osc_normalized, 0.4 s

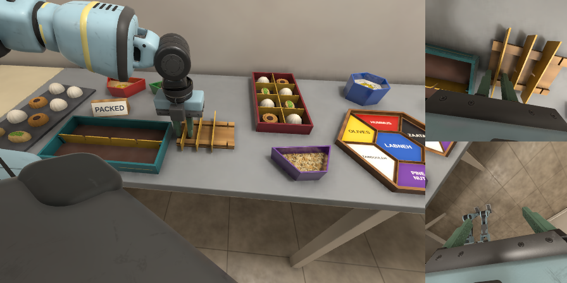R 396 -345 274, 0 0 -100, 0 -100 0, 110. L 459 332 29, 1 0 -100, 52 -86 0, 22. Base. Camera 193 46 405, 55 39 -74, 58 -81 0

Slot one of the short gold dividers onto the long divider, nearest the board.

[0.000, 0.000, 0.000, 0.000, 0.000, 0.000, -1.00, 0.000, 0.000, 0.000, 0.000, 0.000, 0.000, 1.00, 0.000, 0.000, 0.000]
